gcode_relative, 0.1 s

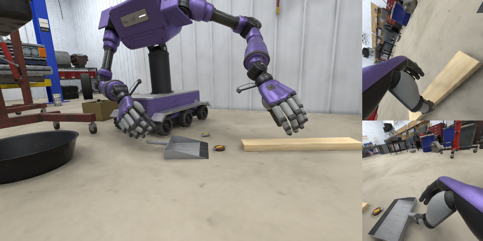R 536 368 136, -31 63 -71, 90 44 0, 56, tips 26 41 217, 36 122 219, 7 123 219, -22 124 213, -48 127 191. L 193 968 119, -20 36 -91, -88 -48 0, 118, tips 26 -10 218, 37 -154 220, 7 -154 220, -22 -155 213, -48 -156 191. Camera 1253 1109 371, -79 -58 -20, -58 81 -6

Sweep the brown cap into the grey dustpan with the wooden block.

T1 G91 G1 X-3.6 Y5.9 Z-3.6 A-0.6 B-0.2 C0.6 S56.2
T2 G91 G1 X-7.2 Y12.3 Z-2.7 A0.1 B-0.2 C0.0 S117.7
